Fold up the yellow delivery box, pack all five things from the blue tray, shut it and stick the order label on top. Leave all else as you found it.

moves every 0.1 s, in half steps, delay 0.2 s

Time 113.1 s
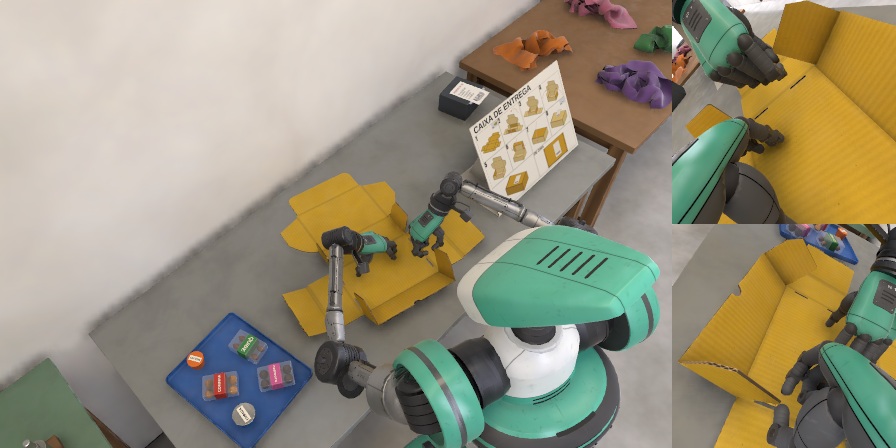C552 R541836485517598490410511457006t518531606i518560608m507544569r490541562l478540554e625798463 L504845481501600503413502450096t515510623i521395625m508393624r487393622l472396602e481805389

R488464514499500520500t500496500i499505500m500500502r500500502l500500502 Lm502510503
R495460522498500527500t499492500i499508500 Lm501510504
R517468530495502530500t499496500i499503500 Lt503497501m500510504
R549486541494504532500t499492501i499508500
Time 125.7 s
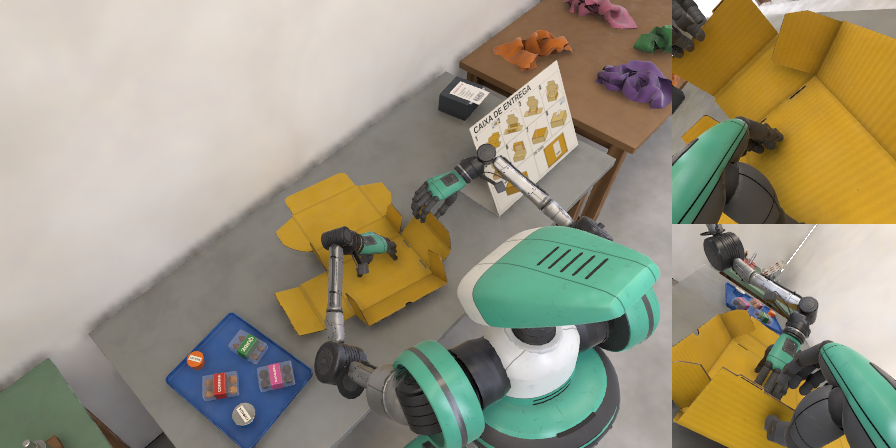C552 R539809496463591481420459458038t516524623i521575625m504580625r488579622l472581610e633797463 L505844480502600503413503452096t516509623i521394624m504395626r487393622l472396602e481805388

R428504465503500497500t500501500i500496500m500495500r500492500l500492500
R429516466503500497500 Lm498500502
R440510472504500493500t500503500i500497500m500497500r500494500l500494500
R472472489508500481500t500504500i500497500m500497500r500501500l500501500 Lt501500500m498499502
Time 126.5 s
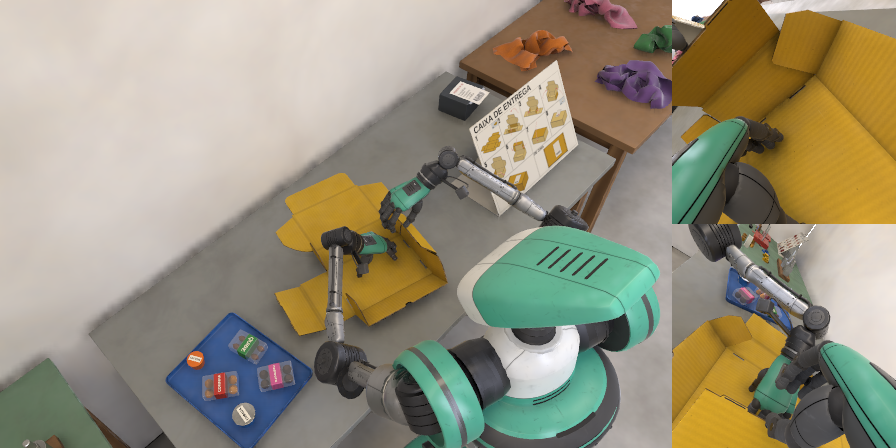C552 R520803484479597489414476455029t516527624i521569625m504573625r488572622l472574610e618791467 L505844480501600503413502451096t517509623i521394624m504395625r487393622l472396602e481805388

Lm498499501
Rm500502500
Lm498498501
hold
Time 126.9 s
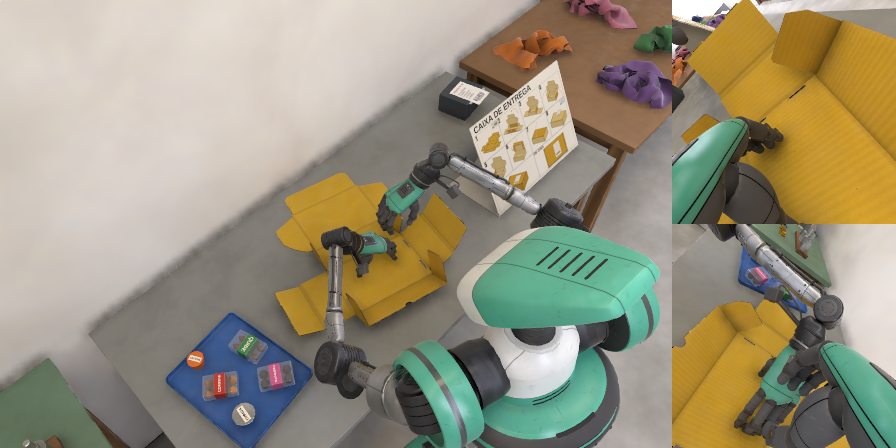C552 R520803485495600498411494454045t515517624i521577626m504578626r488578622l472580610e614786469 L505844480501600503413502451096t517508623i521394624m504394625r487393622l472396602e481805388

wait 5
Lm498497501
hold
hold
Rt500496500i500504500m500503500r500504500l500504500 L490518499492496506500t500494502i500505502m498503502r500505500l500503502
Rt500498500i500502500m500502500r500502500l500502500 L482502503492494506500t499492503i500507501m499503501r500503500l500502501
Rt500493500i500507500m500507500r500507500l501507500 L478484507493494505500t499495502i500508501m499508501r500505500l500505503
R500502500t500498500i500502500m500502500r500501500l501502500 L472464505496494505500t499495500i500507500m500514500r500507500l500504502e484474507
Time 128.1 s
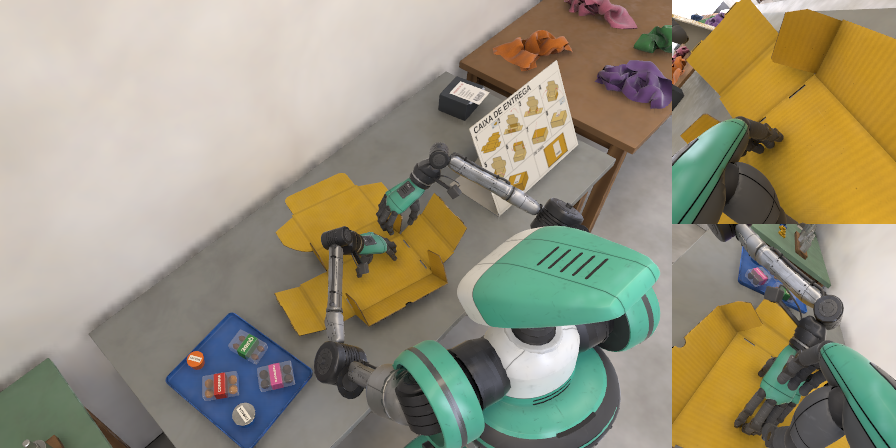C552 R520804485494600497412494454046t515516625i521577626m504578625r488578622l472580610e614786469 L504844480501600502413502451096t516508623i521394624m504394625r487393622l472396602e481805388

R500508494t500493500i500506500m500506500r500506500l501505499 L457438495499496502500t499498499i500505500m501510499r500511500l500505502
R493516489501498498500t500490500i500510500m500509500r500510500l500507498 L439424485500498500500t499496499i500507500m501511499r500511500l500506503
R486532483501498496500t500485500i500515500m500515500r500514500l500511497 L429424484501500498500t499497500m500505500r500505500l500506503
R481546479501500496500t501483499i500516499m500517500r500517500l500512495 L423430489501500498500t500493500i500506500m500507500r500506500l500509503
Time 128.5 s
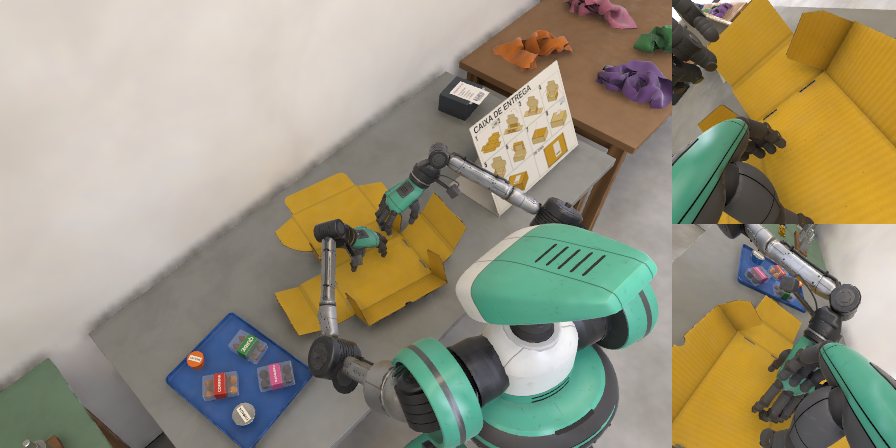C552 R520804485494600497411494454056t515511625i521583626m504583625r488583622l473586610e614786469 L499839481499600499415499448082t516500625i521404625m504403626r488401622l472401605e477801389

R480552478504500495500l500509496 L422448502503500500500t500495500i500505500m500505500r500505500l500509502
R481552476504500495500i500506499 L425466515503500503500t500494500i500507500m500507500r500507500l500505501
R483552477503500497500t500498500 L430486527505500504500t500491500m500505500r500505500l500505499
R483554477501500496500 L433502535506500505500t500494500i500507500m500507500r500507500l499504498
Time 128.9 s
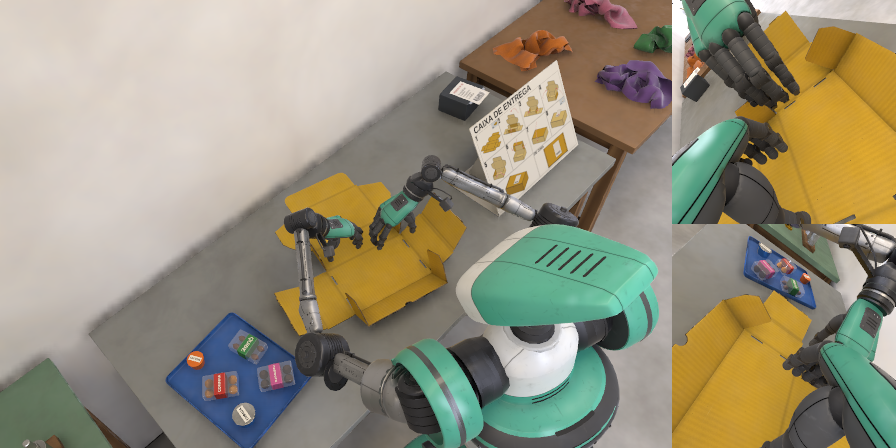C552 R516813481498600499412497453094t515492624i521601625m504602625r488602622l473598605e612789467 L481822479500600501415501447067t515494625i521412625m504413625r488412622l473414610e472793389

R483556480 L444512531505500504500t500491500
R486560483501500498500l500501500 L461514524505500504500t500495500i500507500m500505500r500505500l499500499
R489562482501500498500e498518490 L478518513503498503500m500505500r500505500l500504500
R489560482 L490522505t500497500i500505500m500505500r500505500l500506500
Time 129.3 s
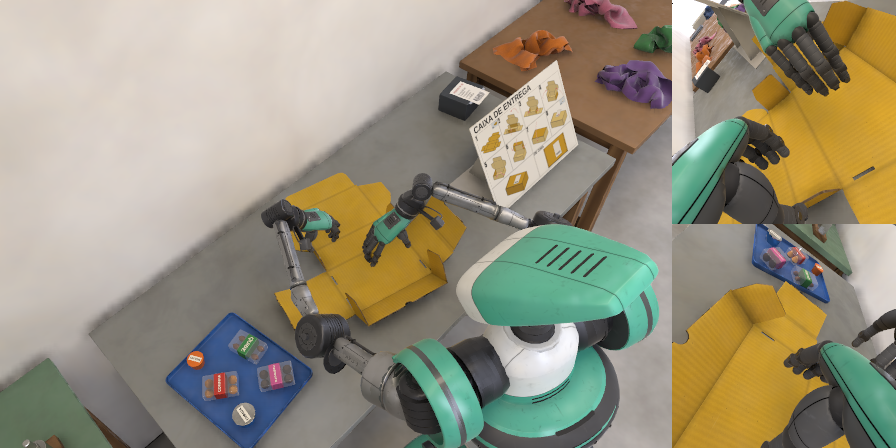C552 R513825476501600500412501453096t515490624i521604625m504603625r488604622l472602604e610794465 L466821485498600504415500447051t515486625i521420625m504420625r488420622l472421609e473784397

R489558485 L497524503502498501500t500496500i500505500m500505500r500505500
R490554487501500498500 L500524500t500496500i500505500m500505500r500505500l500505500
R494542492 L501524498500498500500t500496500i500505500m500505500r500505500
R498528496 L500524500t500495500i500505500m500505500r500505500l500505500
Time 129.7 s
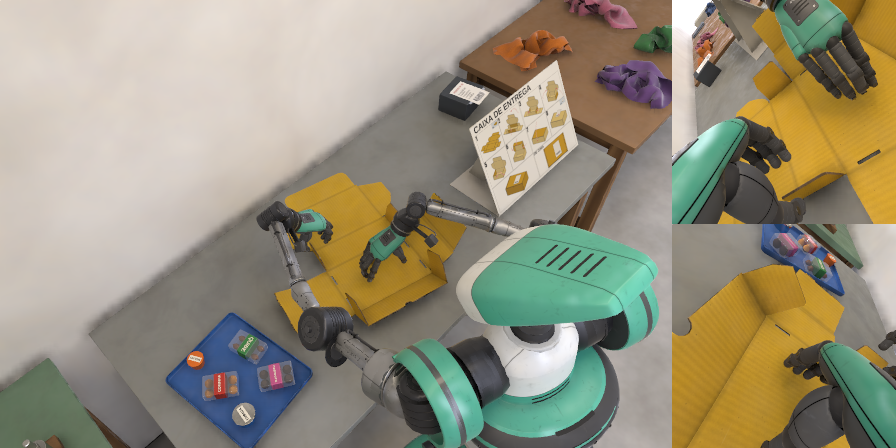C552 R510838473502600500412502453096t515490624i521604625m504603625r488604622l473601604e609798462 L463826487497600506416500446040t515481625i521426625m504426625r488425622l472426609e474783399

R503532500m500503501 L502524501500498500500t500495500i500505500m500505500r500505500
R503538500 L500524503500498500500t500495500i500505500m500505500r500505500l500505500
R503538500m500504502 L497520503t500495500i500505500m500505500r500505500
Rm499505502 L497514503t500495500
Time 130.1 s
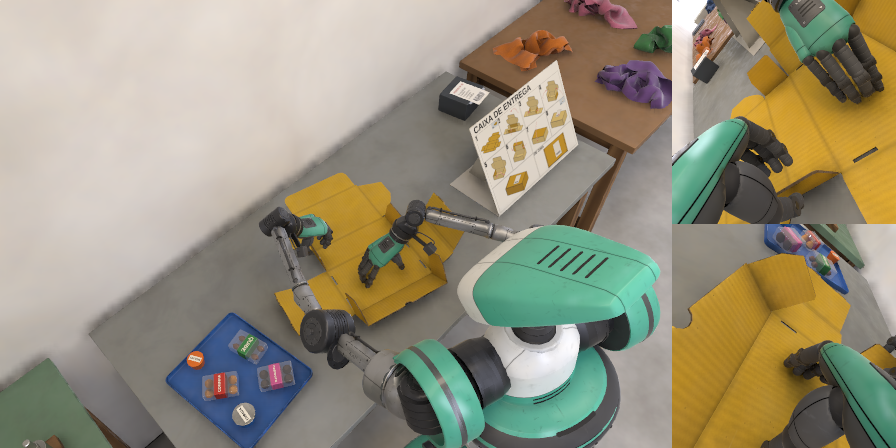C552 R509843472499600501412500453096t515490624i521604625m504601624r488604622l473601604e608800461 L464831487496600506416500445029t515476625i521432625m504432625r488431622l472431609e475785399

Rm499506503 Lt500496499m500501500
Rm499507503 Lt501488497i500507498m500503499
Rm499508503 Lt501483494i500509497m500505498r500503500l500503500
Rm499509503 Lt502478492i500512496m500506498
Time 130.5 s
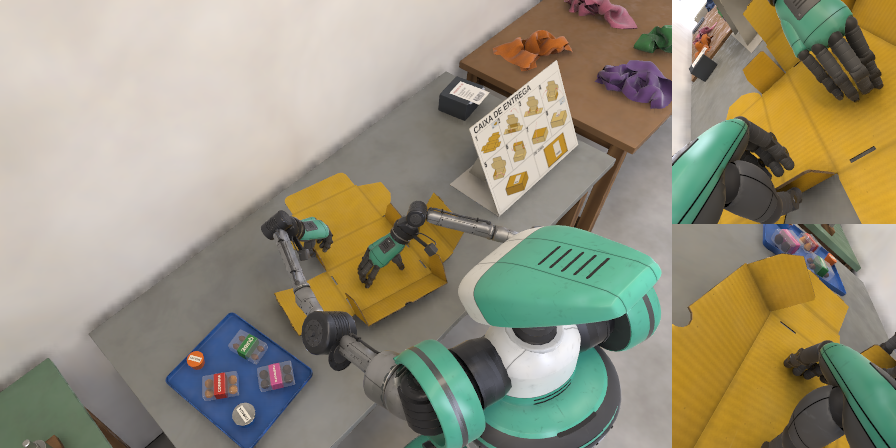C552 R508843472497600500412498453096t515489623i521603625m505600624r488604622l473601604e609800460 L464833487496600506417500445019t515471625i521437625m504437625r488436622l472435609e475786398

Rt500502500m498510502 L496504505t502481492i500510496m500506498
Li499510497r500505500l501505500
Rt500502501m498511502 Li499511496m500504499r500505500
Rm498511502 Lm500505499r500505500l500504500
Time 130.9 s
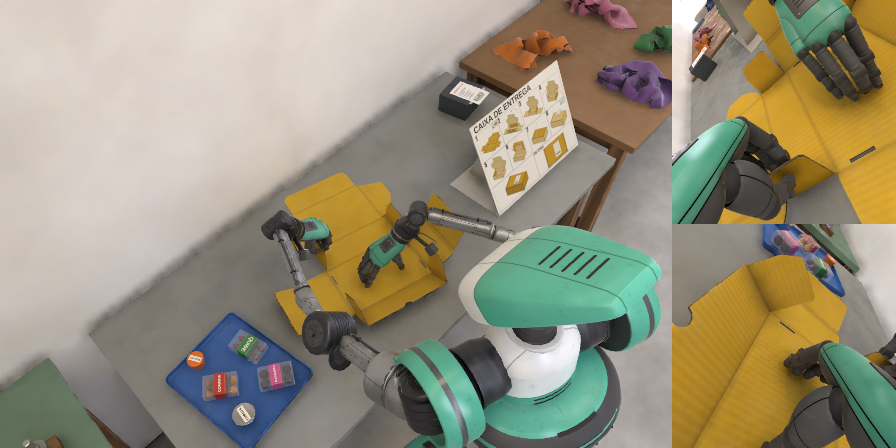C552 R509843472497600500412497453096t515490624i521604625m505600625r488604622l473601604e609801460 L464833487496600506417500445000t516456620i521444623m504441623r488439622l472437609e476786399

Rm498512502 Lt502485494i500512496m500506499r500505498l500503500
Rm498513501 L496504505i500512495
Lt502483493i499513495r500505498l500502500
Rm497514500 L496504505t502482492m500506498r501504499l500502500
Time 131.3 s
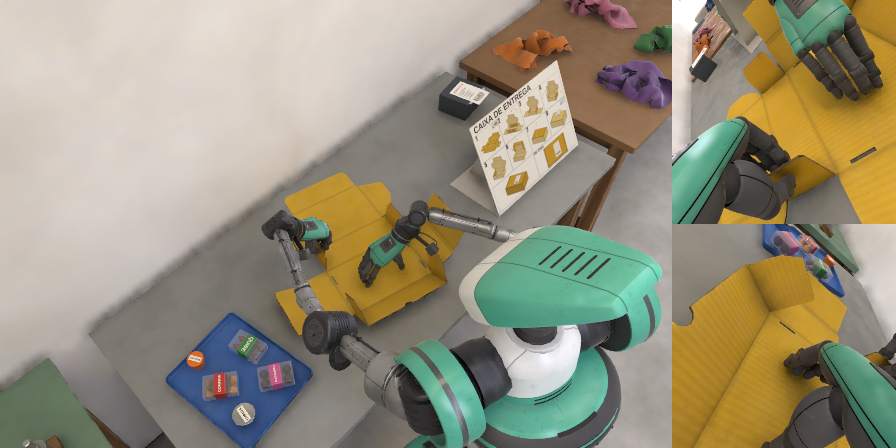C552 R509843472496600500412497453096t515491624i521604625m505601626r488604622l473601604e609801460 L464833487496600506417500445000t516457621i521445624m504443624r487442622l472442609e476786399

Rm497514499 Lt502481492i499513495l500502500
hold
Rm497515499
Rt500500499m497515499
hold
Rm497516498
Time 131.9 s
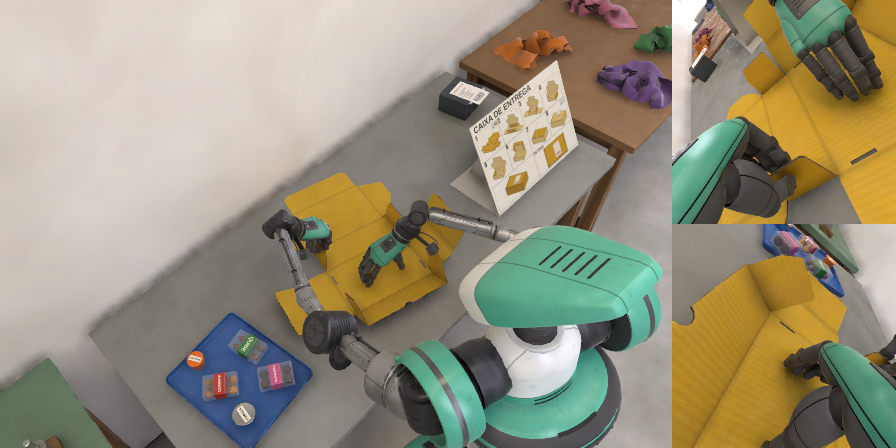C552 R509843472496600500412497453096t515491624i521604625m504602626r488604622l473601604e609801460 L465833487496600506416500445000t516457622i521445624m504443625r488442622l472445609e476786399

L493506505
Rt500501500 L490510505m501507496
Rt500503501 L489510507
Rt501505501m498507500 L491510508500498500500
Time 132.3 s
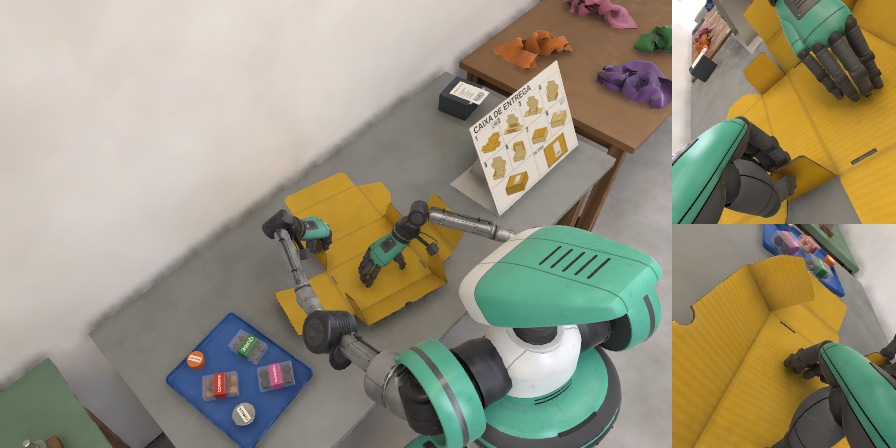C552 R509843472496600500412497453096t515490623i521604625m504605625r488604622l473601604e609801460 L465833487496600506416500445000t516457622i521445624m504443625r488442622l472445609e476786399

R501536498501500490500m499502501
Ri501500500m500498501
Rm501495502
R502534501m502492503 L495508503505500504500
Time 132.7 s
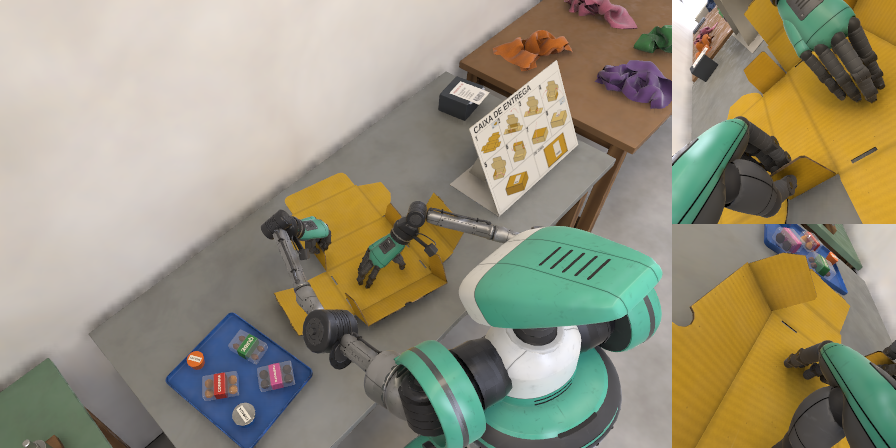C552 R509843472498600501412499453096t514489623i520604625m502617623r488604622l472601604e608800460 L464833487496600506417500445000t517457622i521445624m504444624r488442622l472445609e476785399

Rm502489503 L499502492517502511500
Rt502505502m502487504 L504496480525504516500
Rm502484504 L512494471530504517500
Rm501482504 L519494466533502520500e471550399
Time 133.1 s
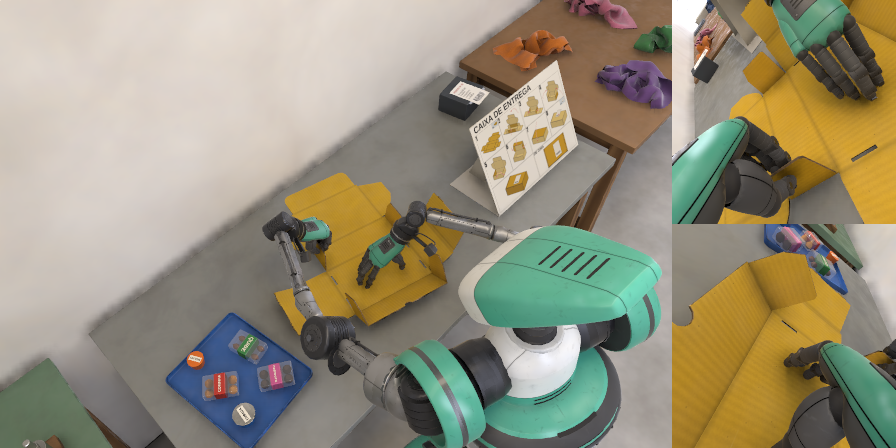C552 R509843472499600501412499453096t515489623i521604625m502617623r488604622l472601604e608800460 L464833487494599509416500445000t516457622i521445624m504444624r488442622l472445609e474790394

Rt501506501m501480504 L522498461534502521500
Rt500507501m502478504 L525504458531502519500t503480491i499515494m500507497r500503499l500501500
Rm502476503 L523510457527500515500
Rm502475503 L524516460522500514500
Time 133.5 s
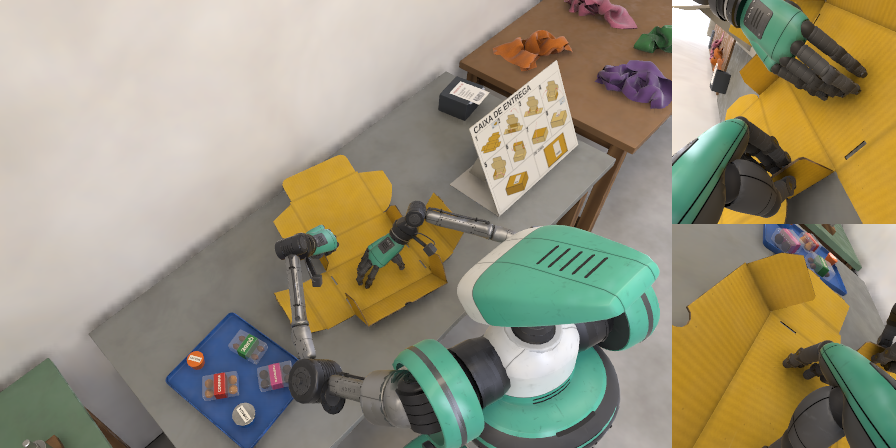C552 R508843472498600500412498453096t516488623i522602625m503615623r488604622l472601604e608800460 L467830481478591536415500447000t515458622i521445624m504444624r488443622l472445609e467801374

Rm500475503 L523522464517502511500
Rm499476503 L520528467510502506500t505478490m501506498l500501500
Ri499501499m499477503 L519536469503500503500
Rt499504501m498477503 L516540472
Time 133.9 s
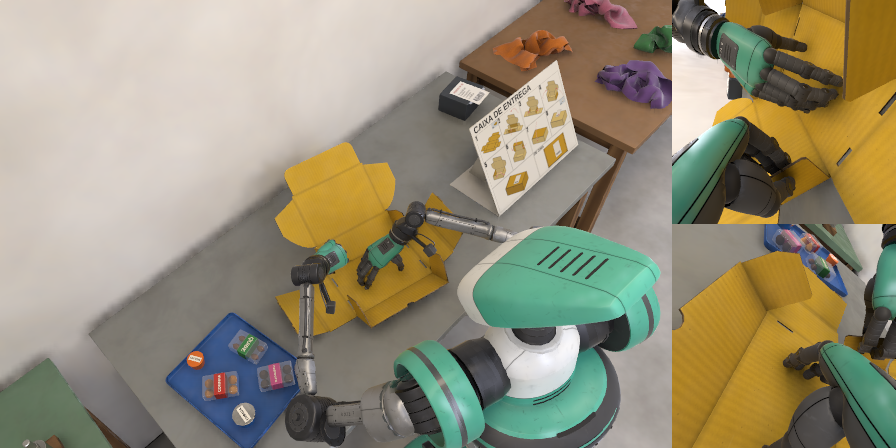C552 R508843471498600500412498453096t516490623i522603625m506609623r488604622l472601604e608800460 L471830474469580551415500447000t514458622i521446625m504445624r488444622l472446609e466806357

L508538481
Ri500500501 L501528493t507479490i499515493m500505498r500501500l502502499
L497520500
Rm499483503
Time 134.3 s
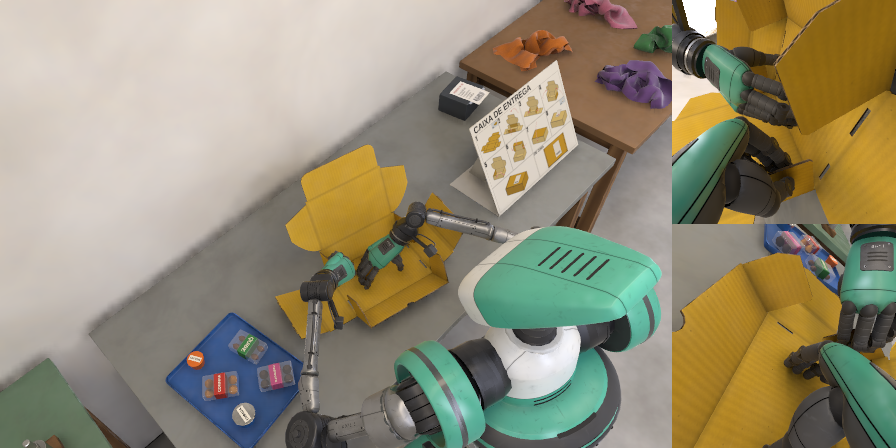C552 R508843471497600500412497453096t515490623i521604624m505601624r488604622l472601604e608801460 L475835467467577555415501447000t513458622i521445625m505445624r488445622l471446610e467807349

Rm498484504
Rt501505501m498485504
L496516505498500499500t508478490
Rm498486503
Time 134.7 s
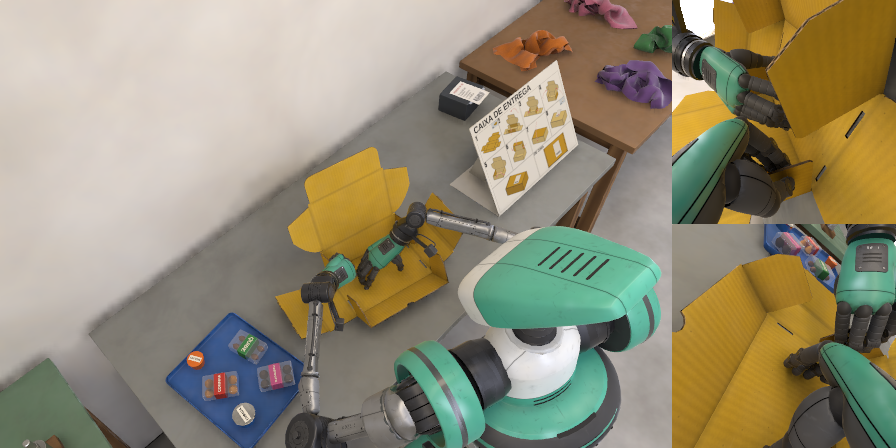C552 R508843470497600500412497453096t515490623i521603625m505601625r488604622l472601604e608801460 L476835467467577555415500448000t513458622i519446625m504445624r488445622l472446609e467807348

Rm498486503
Rm498487503
Rt501506503i500497501m498489502r500499500l500498501
R509522508503500487500i500494500m499493500r500496500l500496502 Lt508478489i501516493l500501500
R512500508502500488500t500508501i500493500m499494500r500494500l500495502
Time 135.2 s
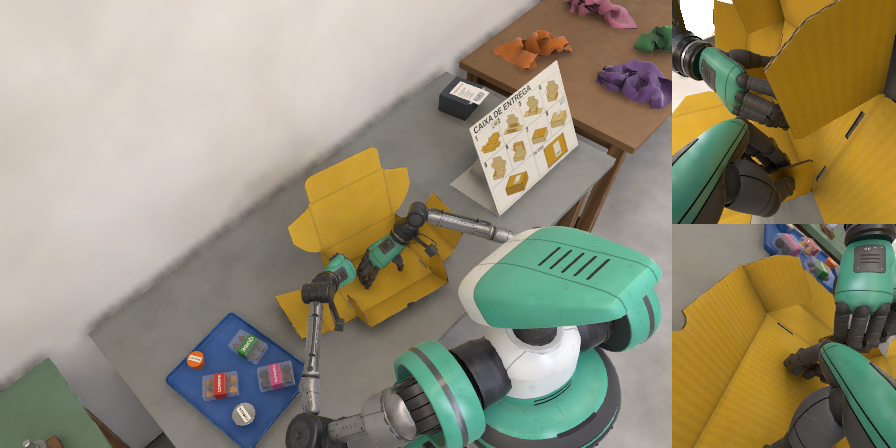C552 R508843471496600500412497452096t515491623i521603625m505601626r488604622l473601604e609801460 L476835467467576555415500448000t514458622i519446625m504445624r488445622l472446609e467807348

R515474507499500492500t500511500i500490500m500488500r500490500l500495502
R516448503498498499500t500510500i500491500m500488500r500489500l500494502
R523422498496500507500t500509500i500488500m500488500r500489500l499494502
R531410492491504513500t500501500i500501500m500499500l499498501e548484515
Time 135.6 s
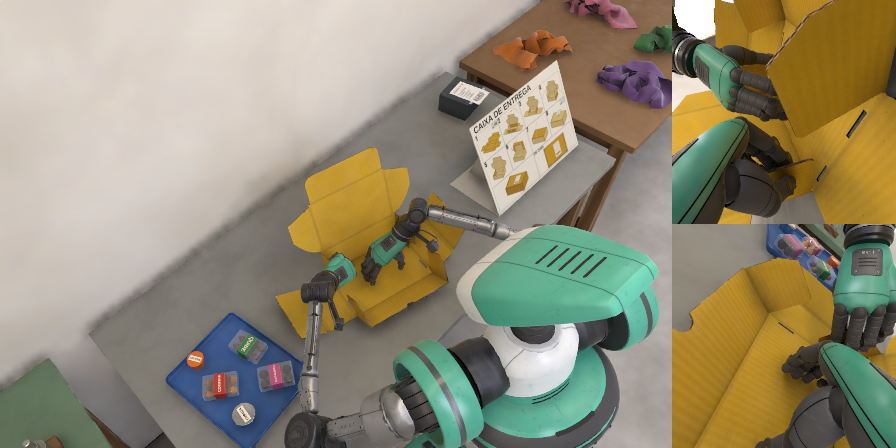C552 R510841471499600500412499452080t515500625i521595625m504595626r488597622l473593608e610800461 L476835467467577555415501448000t515457622i522446625m504445624r488445622l472446610e467807348

R538420474490506515500t501509500i500497500m500498500r500494500l499499500
R540442453491508513500t500501500i500497500m500497500r500498500l499501499 L496516502496500499500
R541472427494510510500t500507500i500490500m500489500r500493500l500495499
R541496409495510509500t500509500i500489500m500488500r500489500l500490499
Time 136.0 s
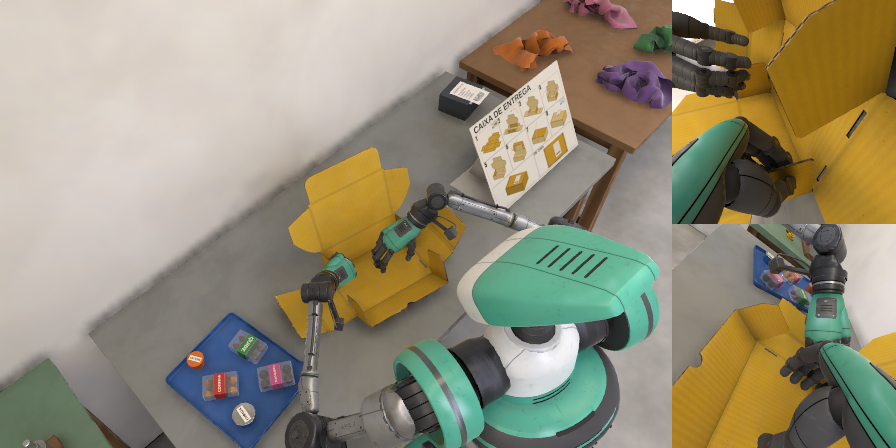C552 R518821467489599495412488454064t515509625i521587626m504588625r488585622l473586610e619797464 L476835467467577555415501448000t515457622i522446625m504445624r488445622l472446610e467806348

R539510399495510509500i500489500m500488500r500488500l500490500
R534516398495510509500t500510500i500495500m500494500r500495500l500496500
R523522404495510506500t500503500i500494500m500495500r500495500l500496500 Lt507478490i497517492l500502499
R510528417495510506500t500504500l500497500
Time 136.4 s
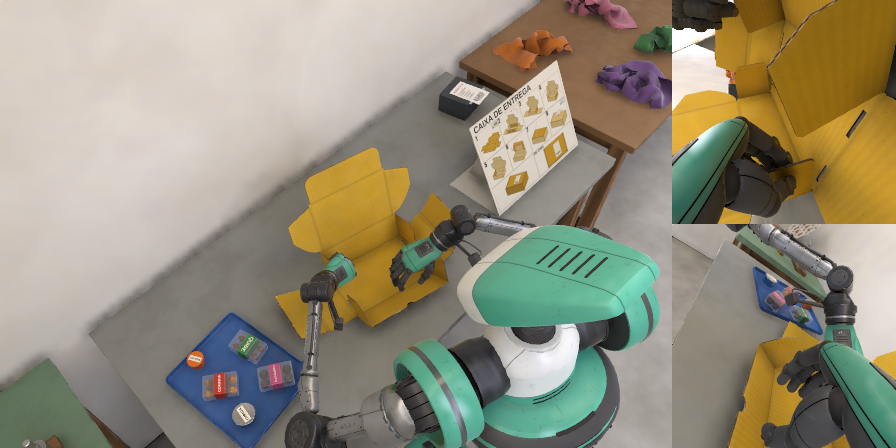C552 R525820449481598493410480461044t515517625i521576626m504575626r488576622l473577609e635802459 L475835467467577555415501448000t516457622i522445625m504445624r488445622l472446610e467806348

R491536430496510505500t500505498i500495499m500497499l500497500
R475544442497508503500t500513497i500493498m500496499
R461550451499508504500t500501500i501500500m500499500 Lt508478489i503516493r499500500l502502500
R454554458499508504500i500502501
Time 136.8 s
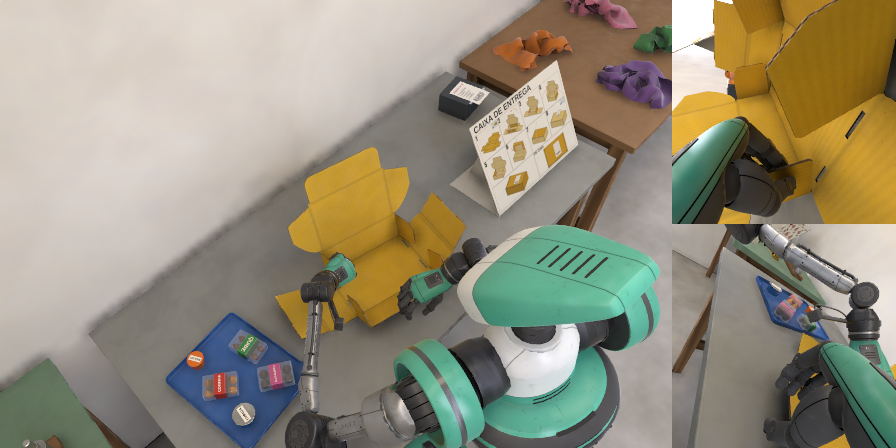C552 R528825431476597492408475469033t515522625i521570626m504570625r488571622l472573609e641808452 L476835467467577555414500448000t515458622i516446624m504445624r488445622l471446609e467806348

R453554460499508502500m500502501
R454554461499508502500i500501500m500501500
R468538473500506503500 Lr501505498l500501499
hold
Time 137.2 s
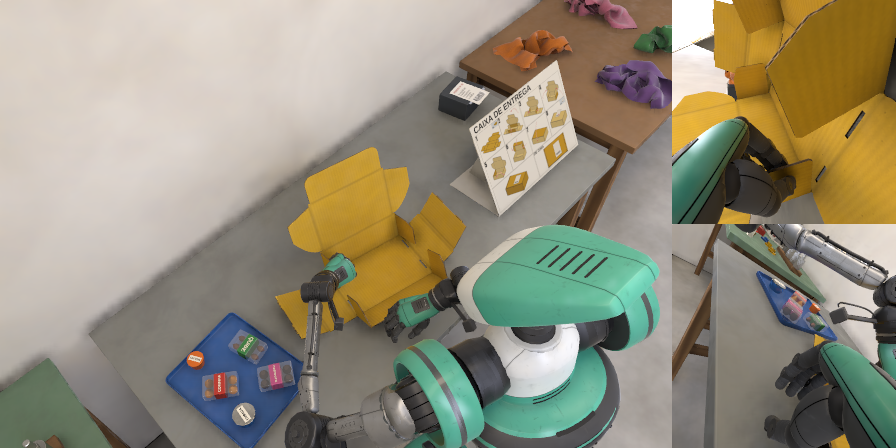C552 R519836420473596493407472475030t515524624i521570626m504569625r488571622l472573609e634816446 L476835467467577555414500448000t515457622i516446625m504445624r487445622l472446610e467806348

hold
Li503517493r501503499
hold
hold
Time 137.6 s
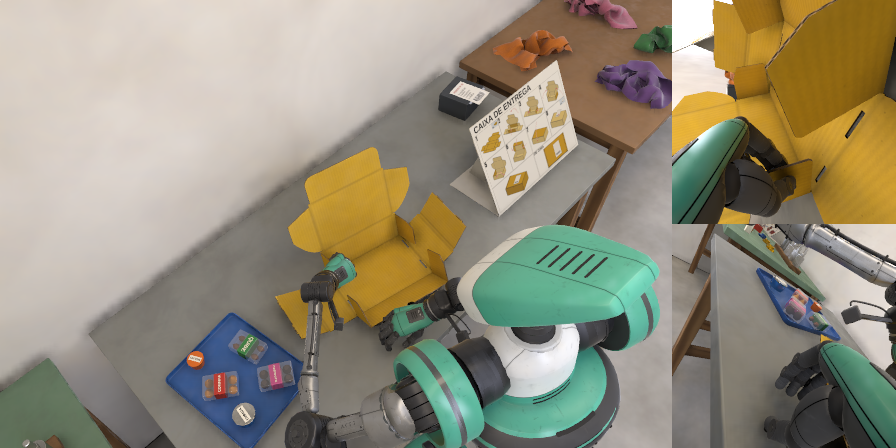C552 R515841417472596494407471478031t515524625i521570625m504570625r488571622l472573609e632820442 L476835467467577554414500448000t515457622i516446625m504445624r487446621l471446609e467806348

hold
R500500500 Lt507478490i503518492r500502499
hold
hold
Lt504478489i497516492
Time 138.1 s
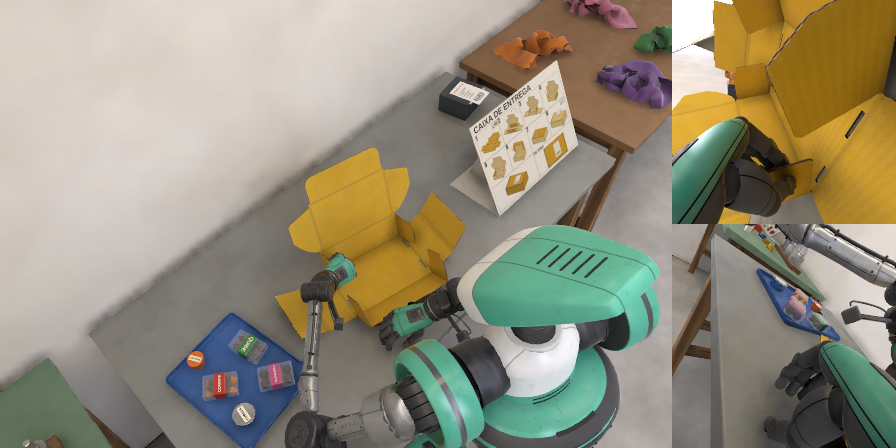C552 R515841417472596494407471478031t515524625i521570625m504570625r488571622l472573609e632820442 L476835467467577555414500448000t516457622i518445625m504445624r487446622l471446609e467806348

hold
R497500503
R490498518497500503500 Li500518492l502501500
R483496530496498507500
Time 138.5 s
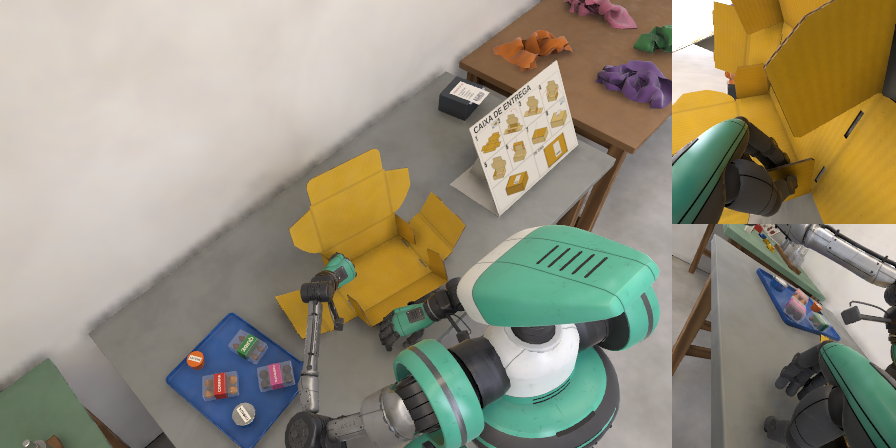C552 R515841417472596494407471478031t515524625i521570625m504570625r488571622l472573609e632820442 L476836467467577554414500448000t517457622i519445625m504445624r487446621l471446609e467806348

R479492534497498516500 L496512502498498499500
R478488532495500522500 L496512499
R477490536495500522500 L500512497500496500500i496517492r500501500
R476494540494500519500l495501500 L501510496500494500500
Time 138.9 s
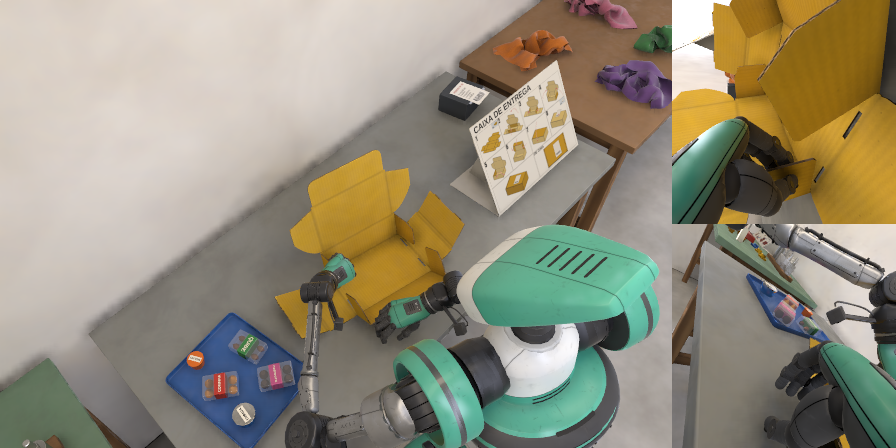C552 R511839422464593491410463477031t515524625i521570625m504570625r488571622l476572609e632818444 L475836467467577554415501448000t518458622i524446625m504445624r487446621l472446609e467807348

R476496540494502516500l494502500 L502510494500496500500
R477496536495502512500l494501500 L501508493502496501500i501519491
R481496531498502506500l494501501 L502508494502498501500
R484496525497500503500l493499501 L504508495503500503500
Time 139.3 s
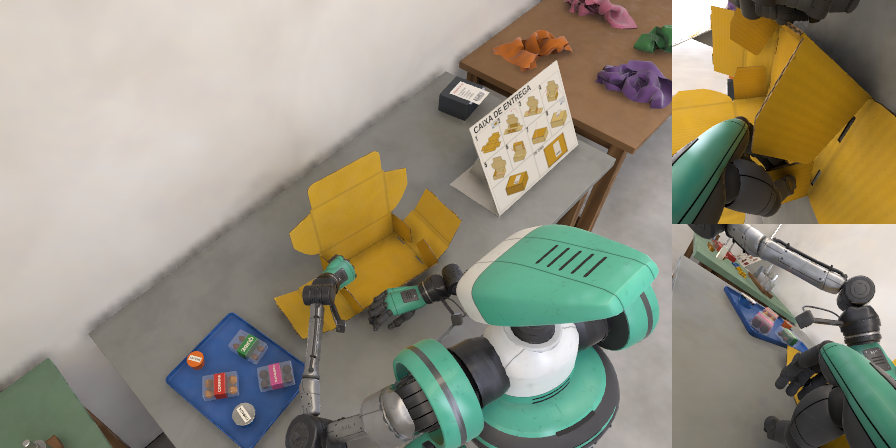C552 R507836428452587488416451479031t515524625i521570625m504570625r488571622l476573609e633817445 L475837467465576554416500445000t515457622i517445625m504445624r487446622l472446609e467807347

R489498517 L505510494510500506500t504478489i497517491
Rl494499500 L506514492518500513500
R499500502l495499500 L505512491520500514500
L502510494517500511500i502519491
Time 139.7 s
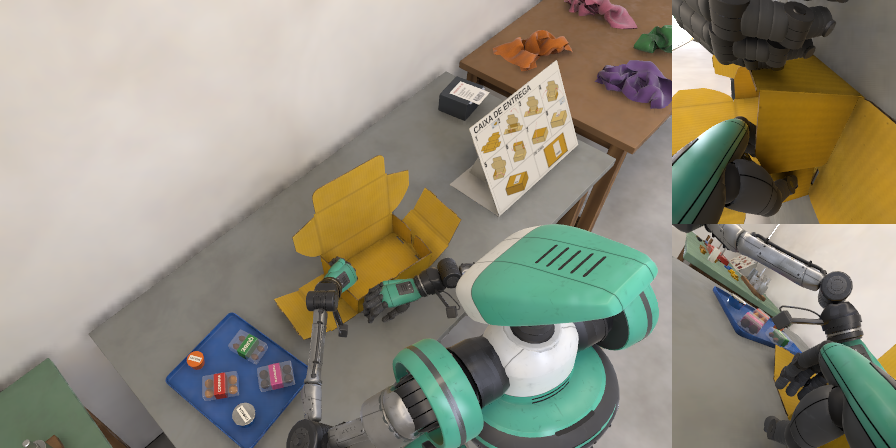C552 R503835434449585488418447479031t515524625i521570625m504570625r488571622l472573609e631815448 L475838466461571559417500445000t516457622i520445625m504445624r487446622l473446609e468807344

L503510497513500509500
Rl498500500 L503512497512500508500
hold
Rl499500500 L501514496503500503500
